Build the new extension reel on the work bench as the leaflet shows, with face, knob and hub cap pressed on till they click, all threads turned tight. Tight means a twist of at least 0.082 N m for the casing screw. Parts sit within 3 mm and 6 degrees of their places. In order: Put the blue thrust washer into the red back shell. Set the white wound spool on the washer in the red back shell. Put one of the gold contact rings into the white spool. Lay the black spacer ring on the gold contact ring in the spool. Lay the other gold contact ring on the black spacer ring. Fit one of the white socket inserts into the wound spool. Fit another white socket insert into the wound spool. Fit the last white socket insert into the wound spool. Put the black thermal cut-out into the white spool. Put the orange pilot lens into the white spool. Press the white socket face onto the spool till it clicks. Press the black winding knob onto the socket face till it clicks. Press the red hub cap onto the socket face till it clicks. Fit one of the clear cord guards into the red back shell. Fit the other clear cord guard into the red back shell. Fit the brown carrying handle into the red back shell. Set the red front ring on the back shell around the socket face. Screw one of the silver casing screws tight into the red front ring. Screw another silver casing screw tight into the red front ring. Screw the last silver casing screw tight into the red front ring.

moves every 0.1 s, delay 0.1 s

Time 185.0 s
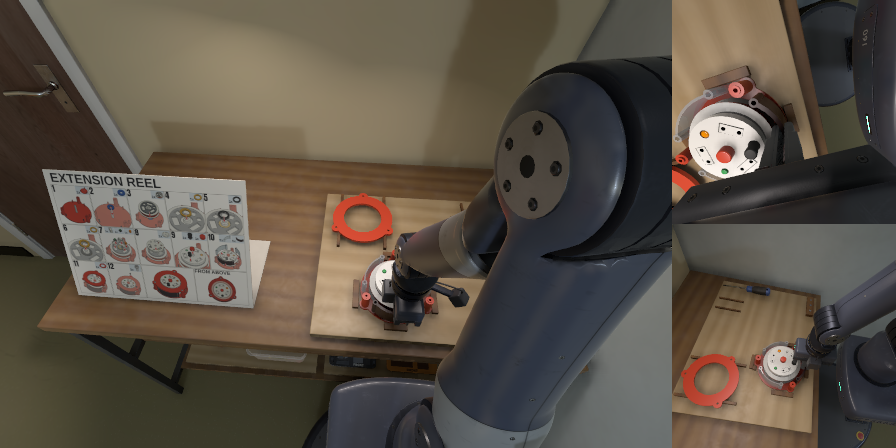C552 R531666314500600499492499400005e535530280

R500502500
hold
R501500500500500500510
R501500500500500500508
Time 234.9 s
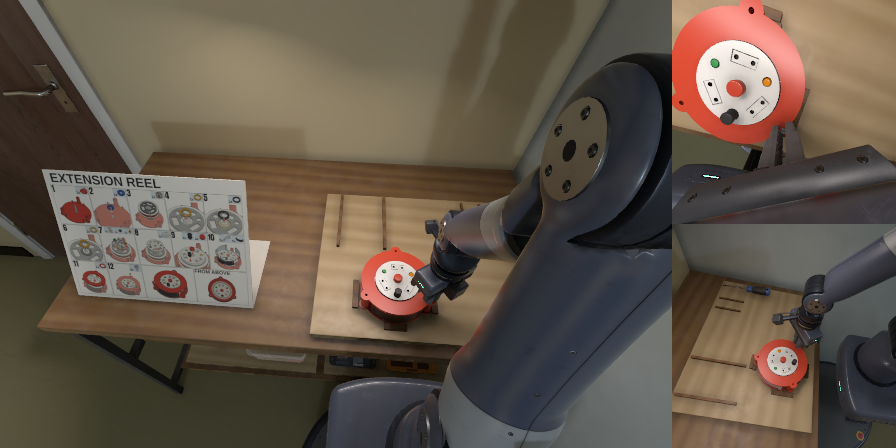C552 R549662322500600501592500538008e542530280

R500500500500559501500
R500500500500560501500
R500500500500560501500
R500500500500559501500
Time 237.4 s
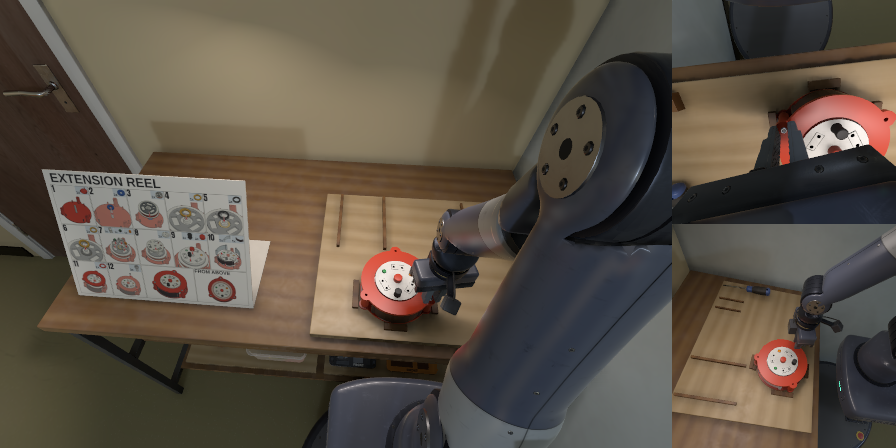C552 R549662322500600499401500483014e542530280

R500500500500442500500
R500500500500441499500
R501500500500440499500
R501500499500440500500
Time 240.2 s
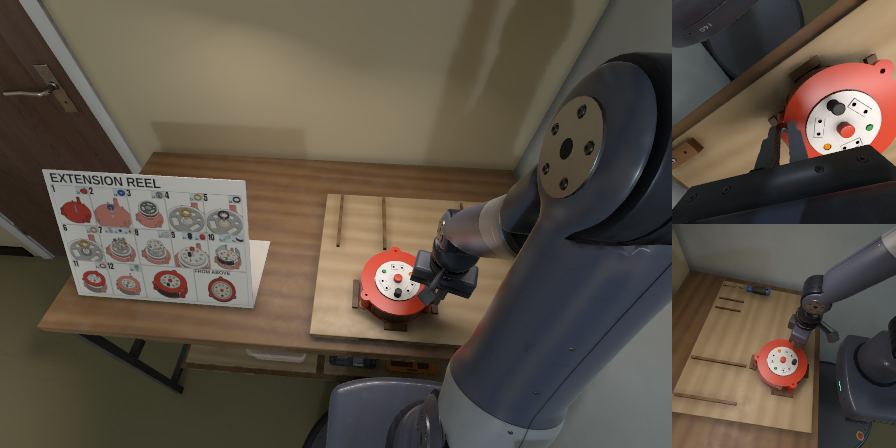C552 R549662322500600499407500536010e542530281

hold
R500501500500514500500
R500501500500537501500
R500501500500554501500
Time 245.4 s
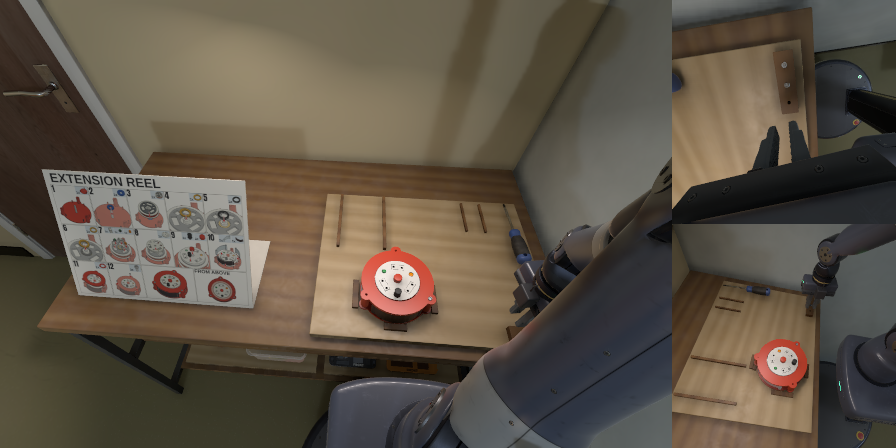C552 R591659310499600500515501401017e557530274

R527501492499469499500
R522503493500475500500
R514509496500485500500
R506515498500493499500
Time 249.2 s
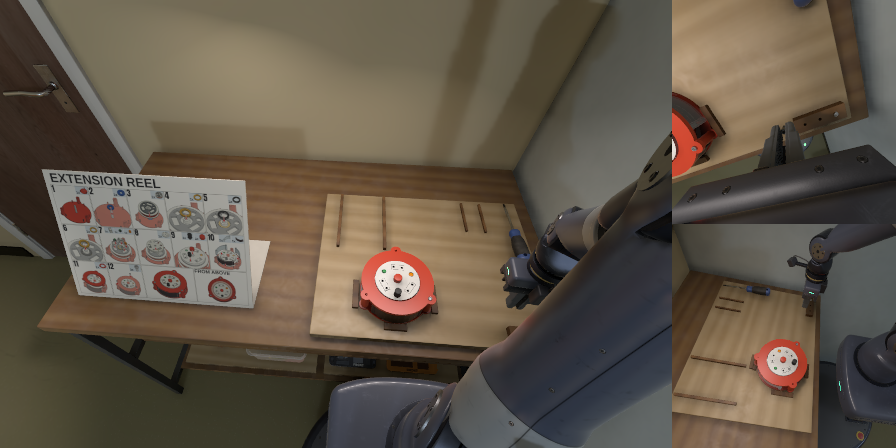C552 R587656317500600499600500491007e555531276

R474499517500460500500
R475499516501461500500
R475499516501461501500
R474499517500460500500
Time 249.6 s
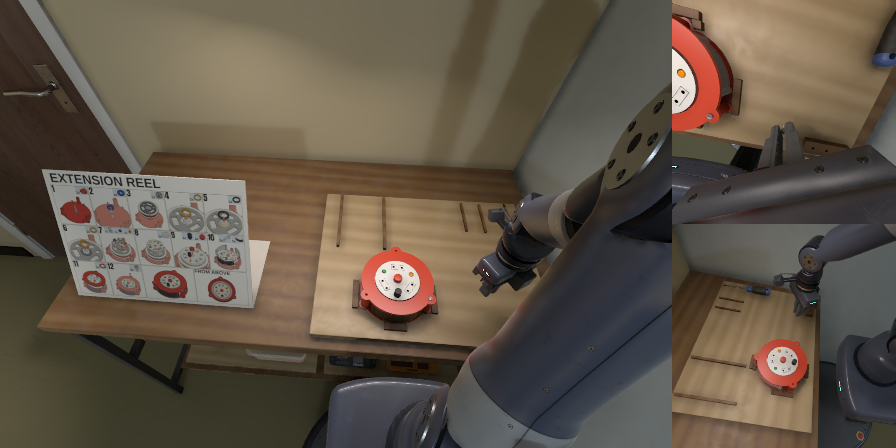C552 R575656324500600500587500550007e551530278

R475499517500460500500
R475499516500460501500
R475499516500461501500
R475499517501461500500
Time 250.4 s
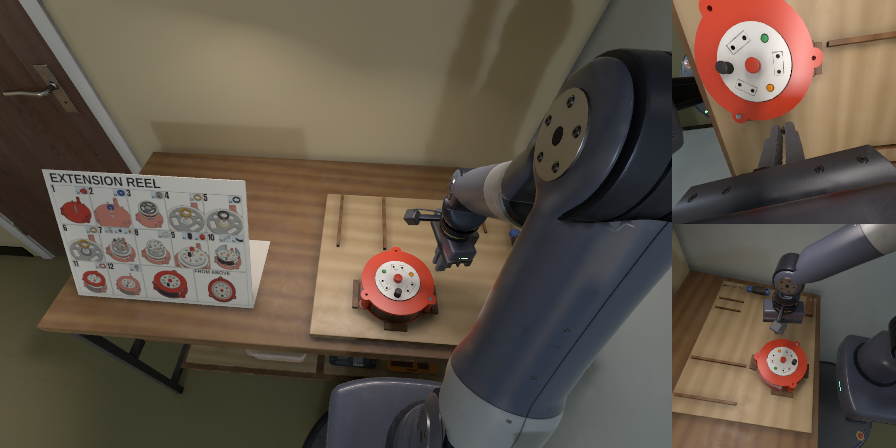C552 R553655339500600499484501599007e544532285

R475499516500461501500
R475499516500460500500
R475499516501461500500
R477499515500464501500
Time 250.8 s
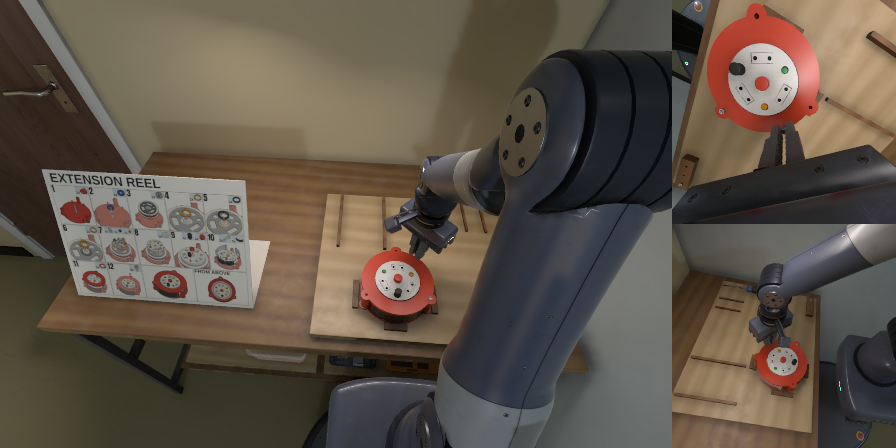C552 R542655347500600499430501572007e540534290

R481499513500468501500
R486502510500476500500
R491506506501485500500
R496507503501493500500
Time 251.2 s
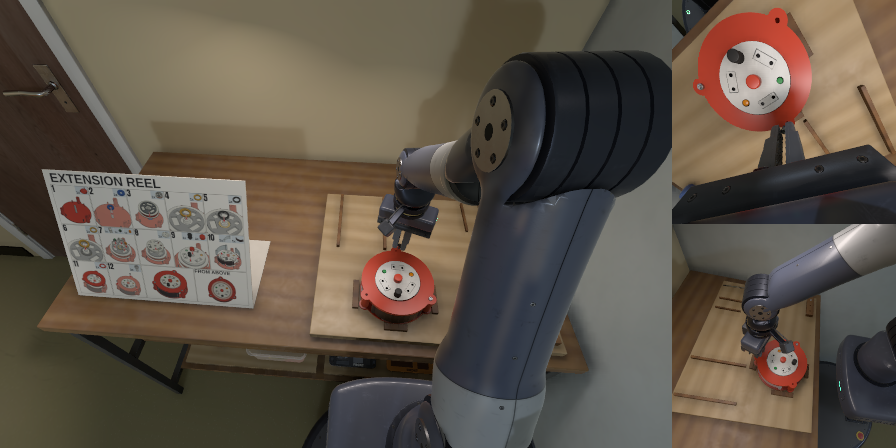C552 R534656352500600499407501537007e537535294

R499505500
R501503499
hold
hold
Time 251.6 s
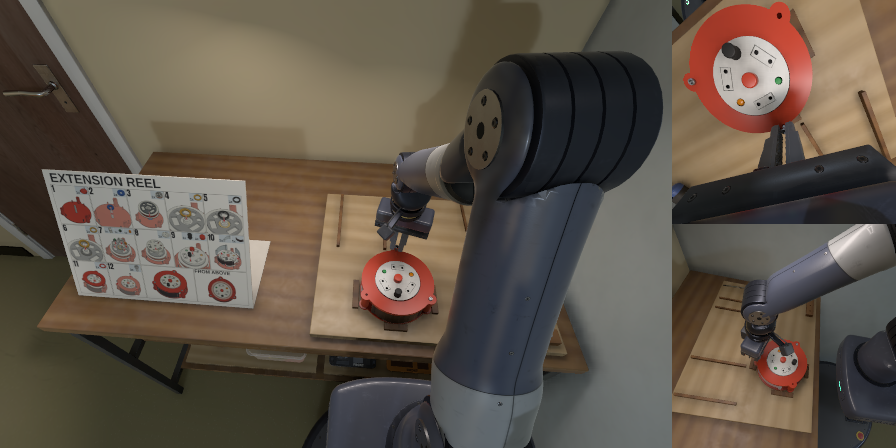C552 R534658353500600500406500533007e536536296

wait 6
R500500500
R501501500
R501501500
R501501500
R500502500
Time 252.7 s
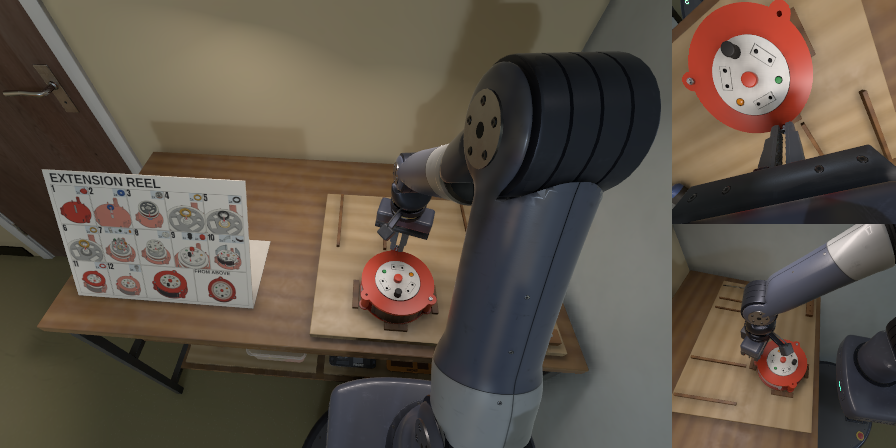C552 R534658353500600500406500533007e536537296

R500504499
hold
hold
hold
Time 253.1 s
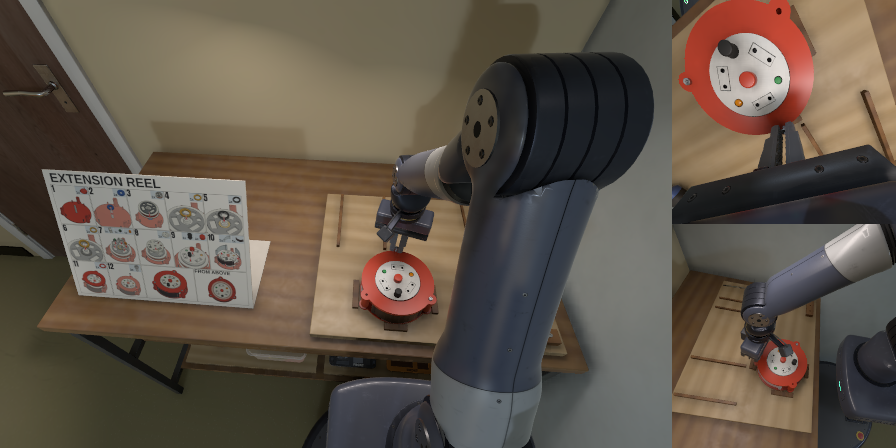C552 R534660353500600500406500533007e536537297

R501501499
R501503500500504500500
R500503500500524501500
R500501500500546501500
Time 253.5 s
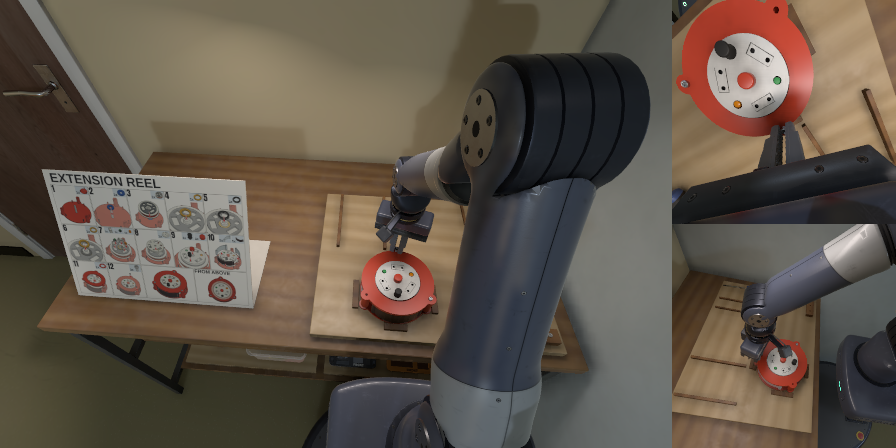C552 R534661353500600499408500540007e536537298

R500499500500555500500
R501499500500557500500
R501499499500558501500
R501499499500558501500
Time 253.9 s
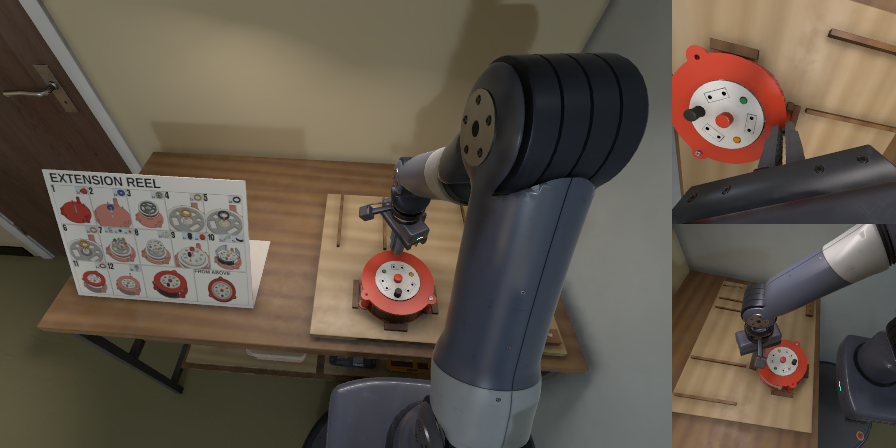C552 R534661353500600500467500594007e536538298

R500499499499558501500
R500499499499558500500
R501499499500558500500
R501499499500557501500
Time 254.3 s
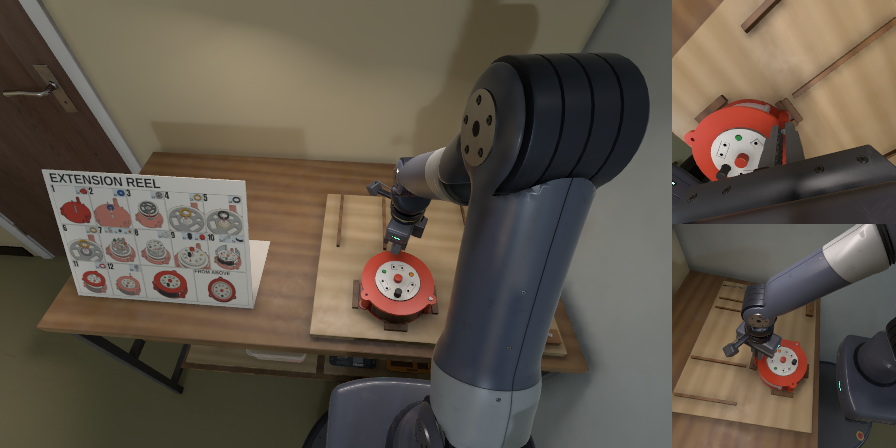C552 R534661353500600500552500586007e536538298

R500499499500557501500
R500499499499558501500
R500499499499558501500
R501499499500558501500
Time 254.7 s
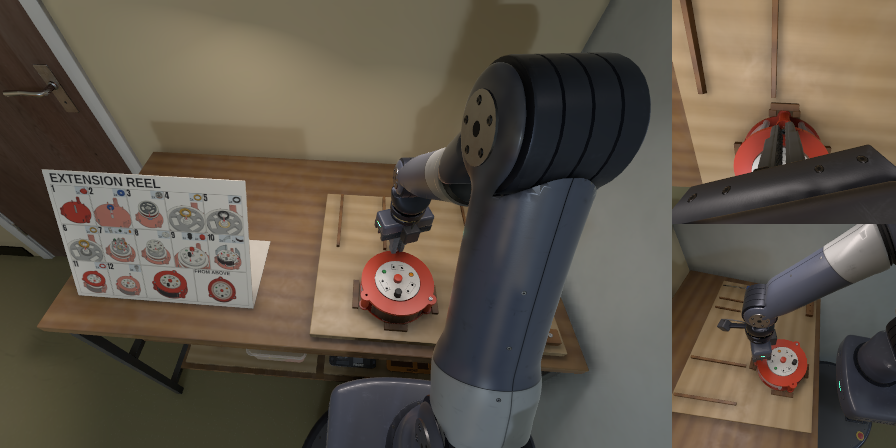C552 R534661353500600501599500516007e536538298

R500499499500557500500
R500499499500557501500
R500499499500558501500
R501499499500558501500
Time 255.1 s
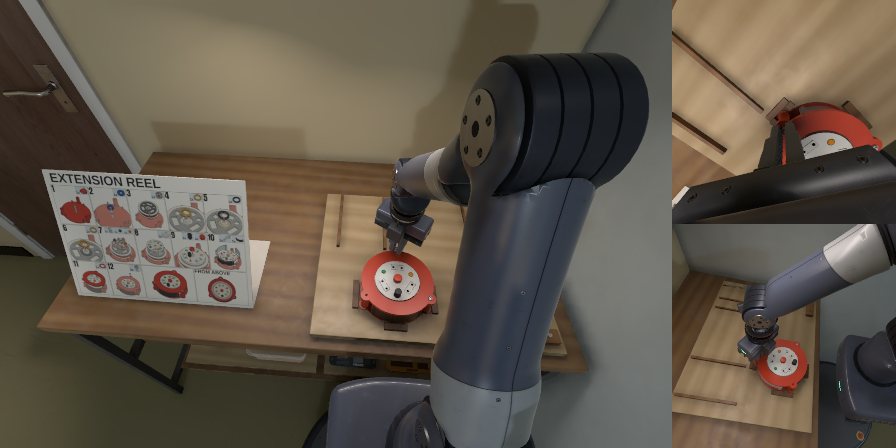C552 R534661353500600501575500434007e536538298

R501499499500557501500
R501499499500557501500
R500499499500558500500
R500499499500558500500
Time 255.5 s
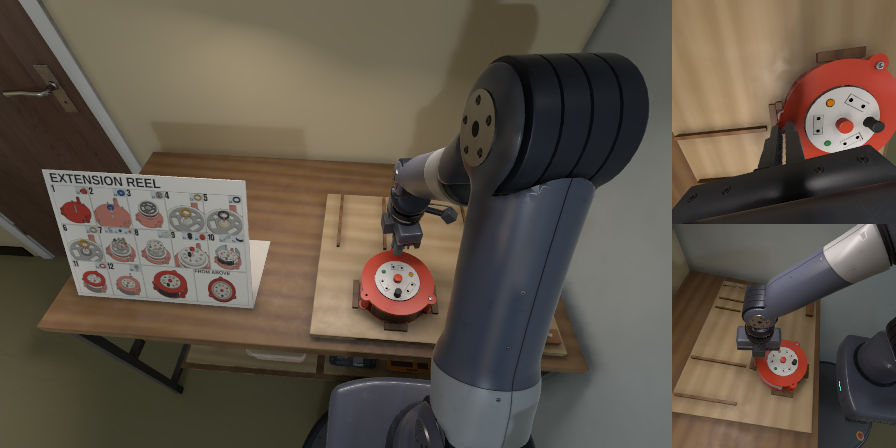C552 R534661353501600500499500400007e536538298

R500499499500558501500
R501499499500557501500
R501499500500558501500
R500499500500554500500
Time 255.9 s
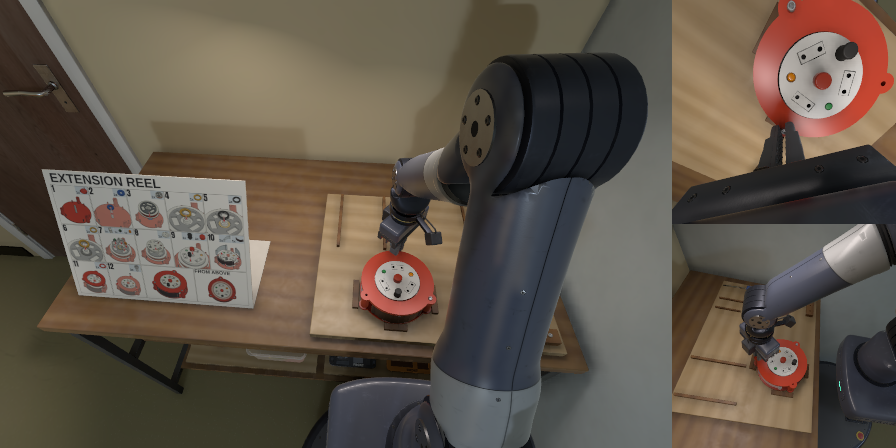C552 R534661353501600500423500436007e536538298

R500499500500534500500
hold
R500499500500502500500
hold
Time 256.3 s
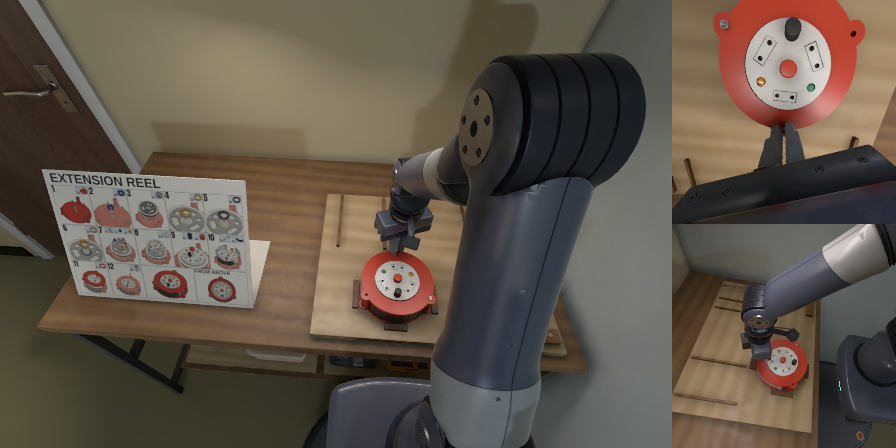C552 R534661353501600499404501473007e536538298

hold
R500499500500500501510
R500499500500500501506
hold
hold
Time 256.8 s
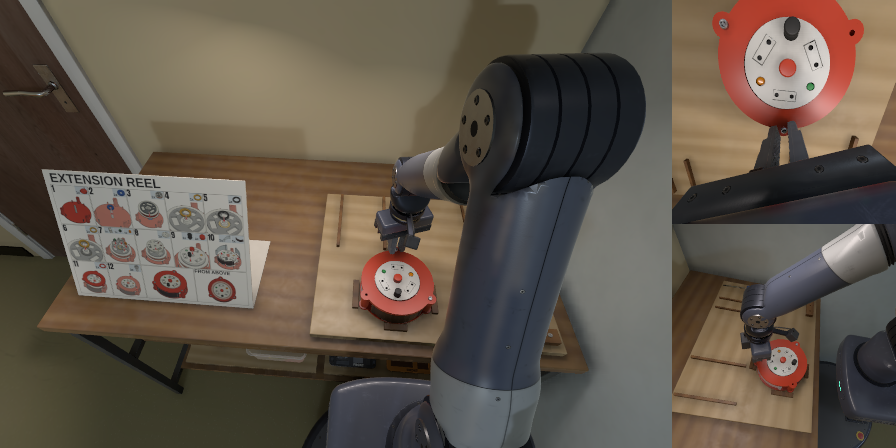C552 R534661353500600499404500473013e536538298

R501500499500496500500
R501500499500477500500
R501500499501456499500
R500499499501446499500
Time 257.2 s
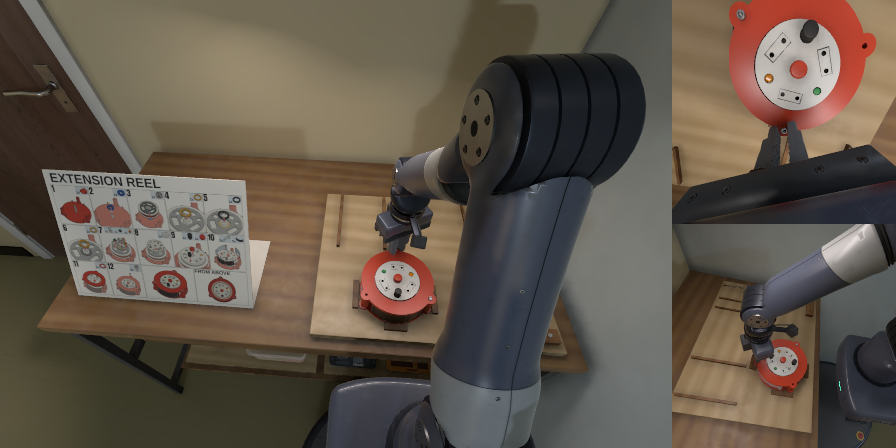C552 R534661353500600499413500451013e536538298

R500499499500445500500
R501500499500446500500
R501500500500445500500
R500499499500445500500
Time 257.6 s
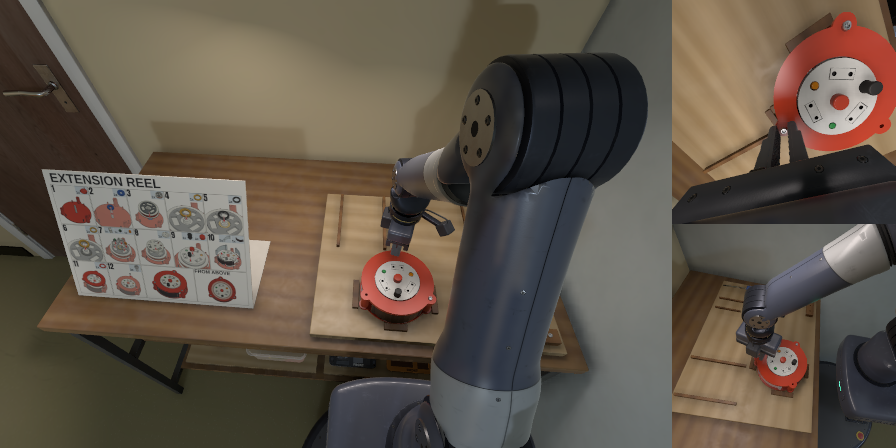C552 R534661353501600500478500403013e536538298

R500499499500445500500
R501499499500445499500
R501500500500445499500
R500500500500445500500
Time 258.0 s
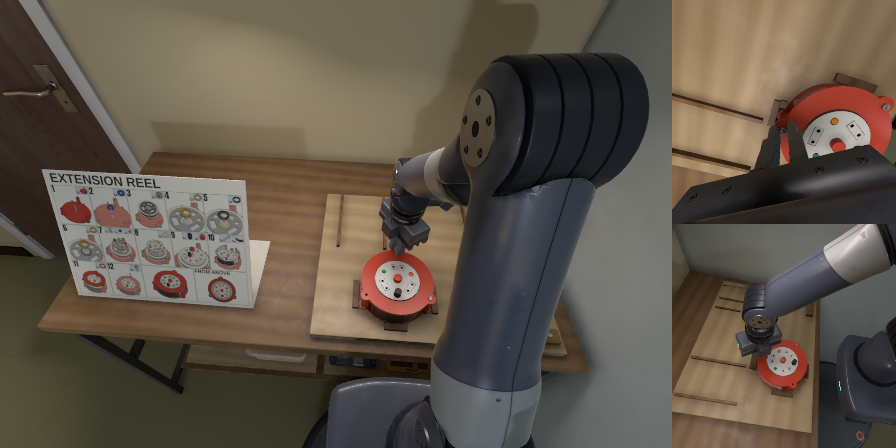C552 R534661353501600500557500418013e536538298

R500500499500444500500
R500499499500445500500
R500499499500445500500
R501500500501445500500
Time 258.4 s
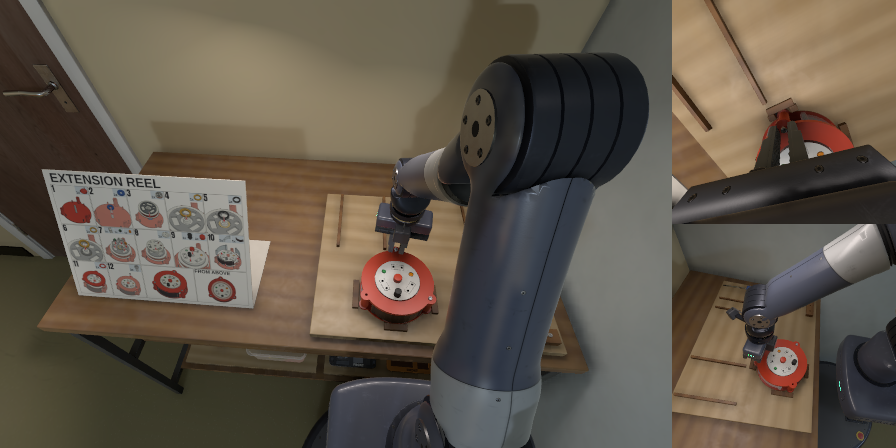C552 R534661353500600500599500488013e536538298

R501500499501445500500
R501499499500445499500
R500499499500445499500
R500500499500445500500
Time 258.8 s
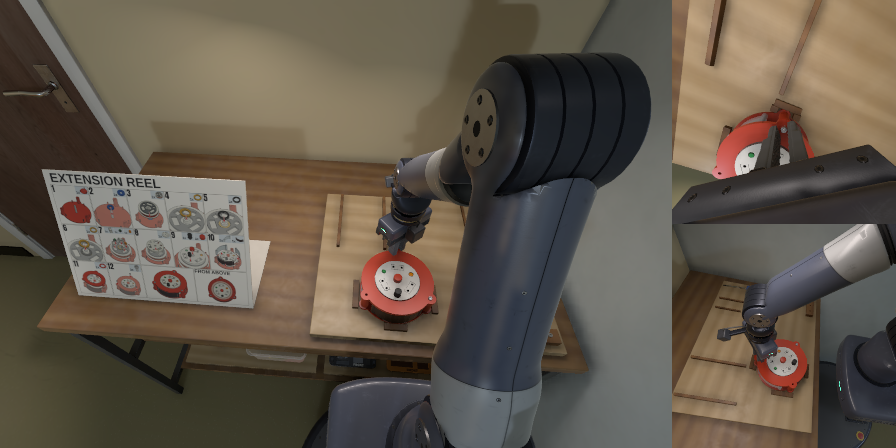C552 R534661353500600500576500565013e537538298

R500500499500445500500
R501499500500444500500
R501499500501444500500
R501500500501445500500
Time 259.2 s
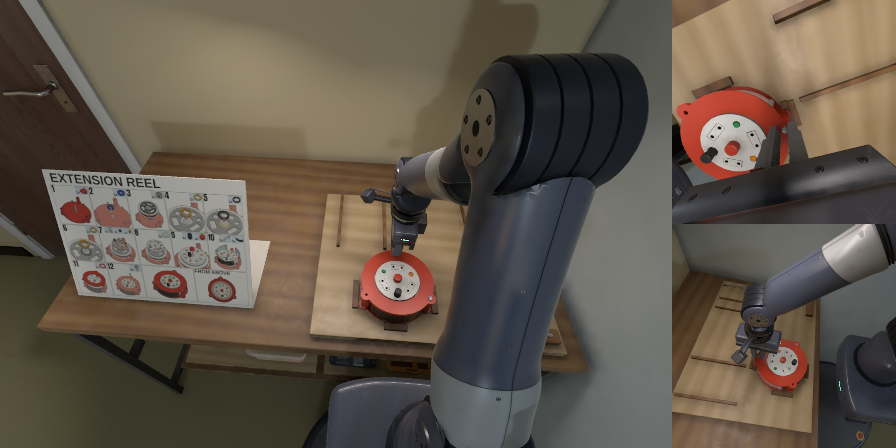C552 R534661353499600499503501600013e537538298

R500500499501445499500
R500499499500444499500
R501499499500445500500
R501500500500445500500
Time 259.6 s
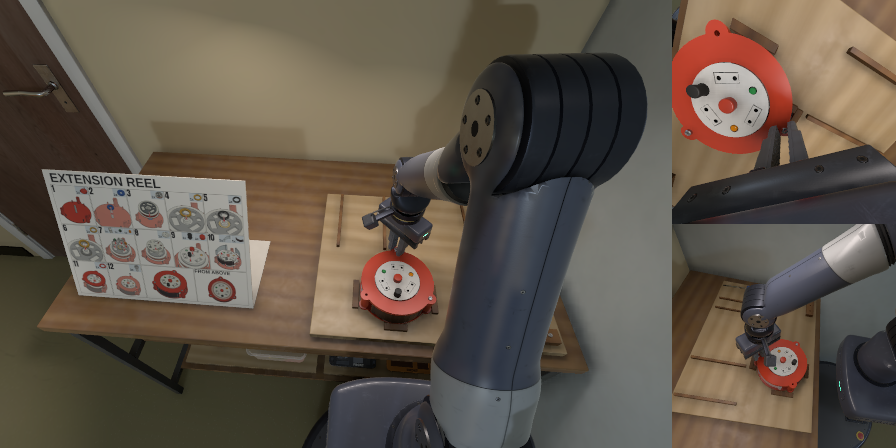C552 R534661353500600499428501569013e536538298

R500500500501448500500
R500499500501468500500
R500499499500489500486
hold
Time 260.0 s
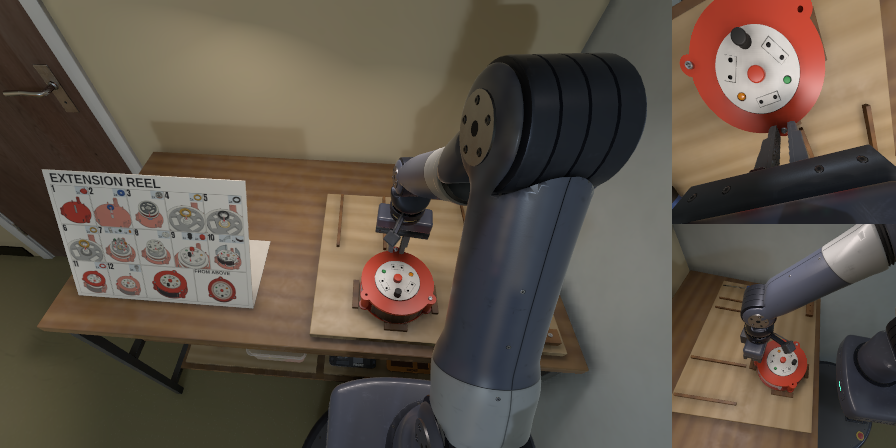C552 R534661353500600499401500516013e536538298

R501500499500500500500
hold
R501500499500504500500
R501500499500525500500
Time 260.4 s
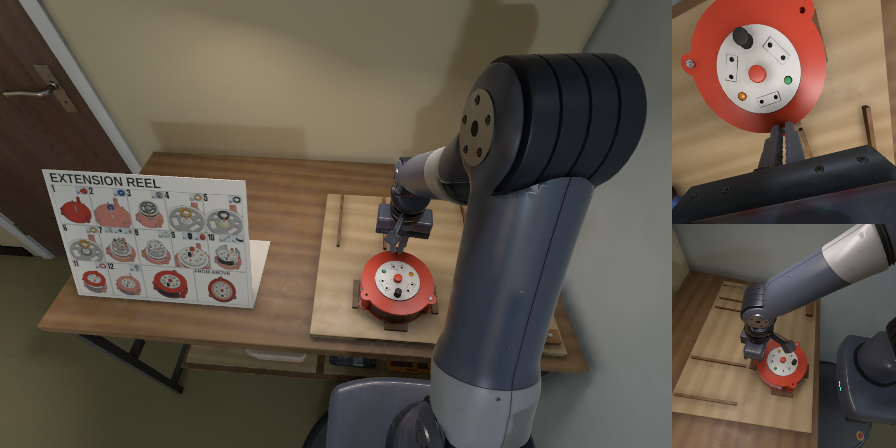C552 R534661353500600499401500517007e536538298

R501500499500548500500
R501500499500557500500
R501500499500559500500
R501500499500560501500
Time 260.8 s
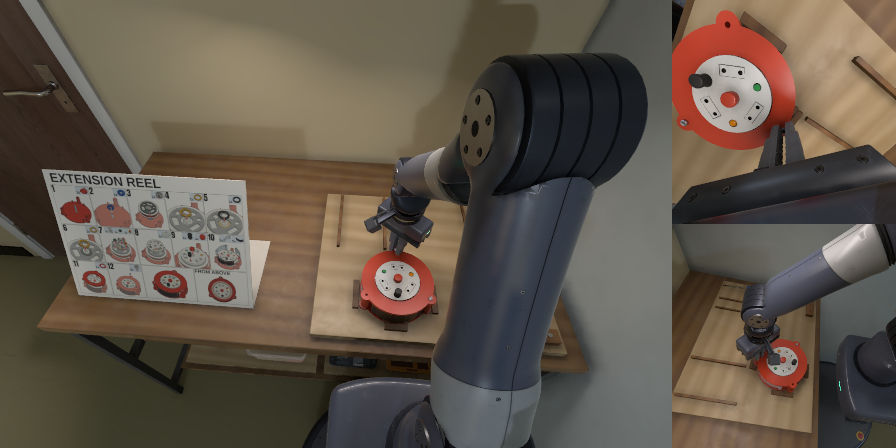C552 R534661353500600500435500576007e536538298

R501500499500559501500
R501500499499559500500
R501500499499560500500
R501500499499559501500
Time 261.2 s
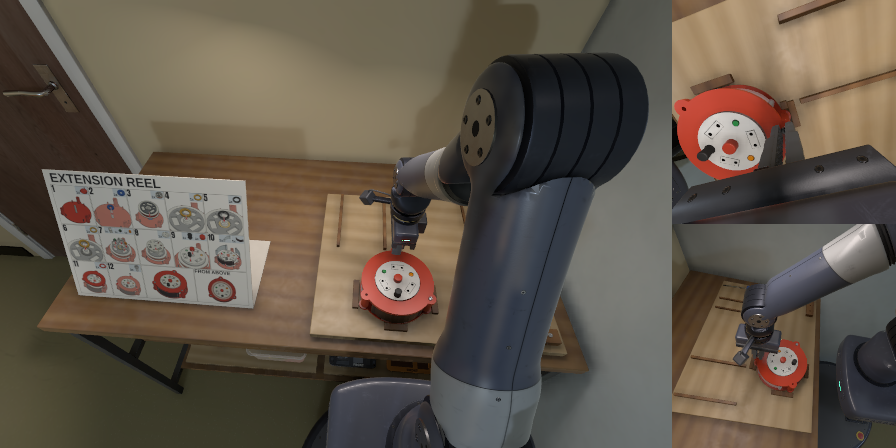C552 R534661353500600500519500598007e537538298

R501500499500559501500
R501500499500559500500
R501500499499560500500
R501500499499559501500
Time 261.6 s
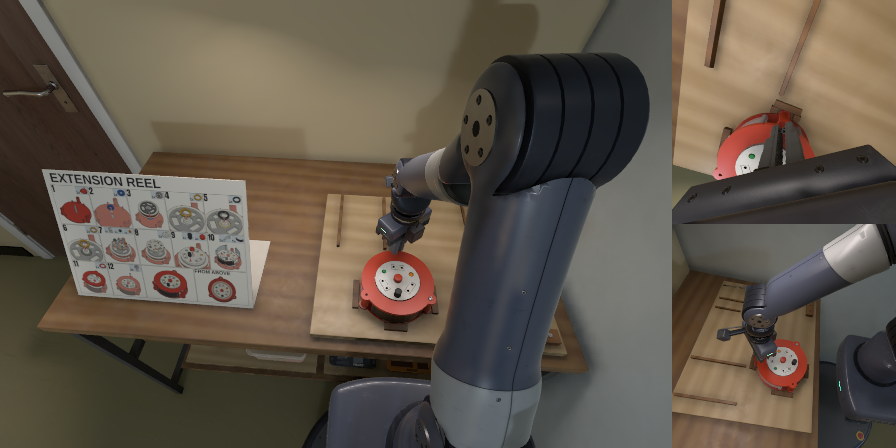C552 R534661353500600501589500546007e537538298

R501500498500559501500
R500500498500559500500
R500500498500560500500
R500500499500560501500
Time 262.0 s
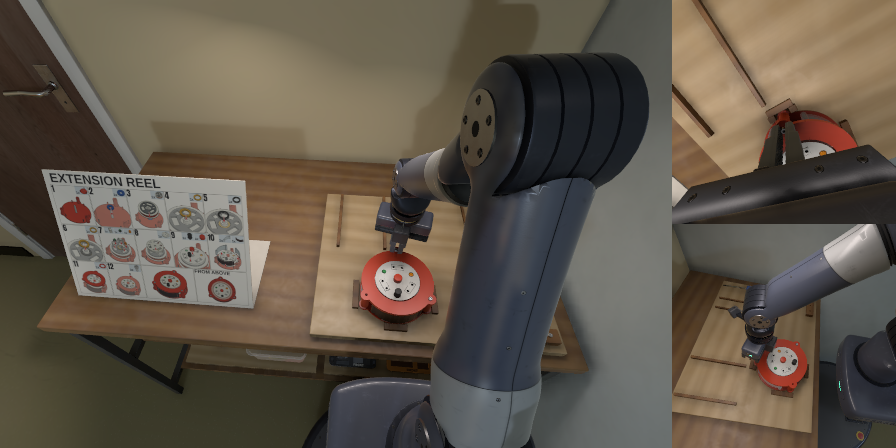C552 R534661353501600501592500460007e536538298

R500500499500560501500
R500500499500559501500
R500500499500559501500
R500500499500559501500
